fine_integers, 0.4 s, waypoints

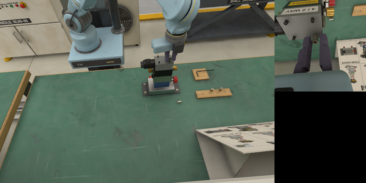R 438 424 218, 0 1 -100, -13 99 1, 15. Base. Camera 873 287 654, -56 -1 -83, 6 100 -5
43834,42357,21798,-2102,31339,175,1547,0,0,0

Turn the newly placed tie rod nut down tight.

43307,41911,21844,-15602,27150,170,1547,1,-19,0
